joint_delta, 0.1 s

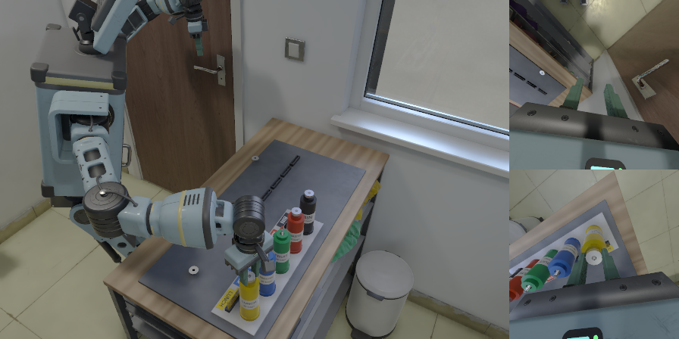R joints 92 85 -76 71 -92 92 47, 376 -684 182, 0 0 -100, -88 -48 0, 26. L joints 123 56 -81 113 107 -105 51, 403 267 358, 8 -1 -100, 17 99 0, 39. Torso joints 492. Base. Camera 242 -1277 1025, 18 75 -64, 97 -24 0

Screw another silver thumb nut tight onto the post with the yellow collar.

R487505513507500495767492 B500500500
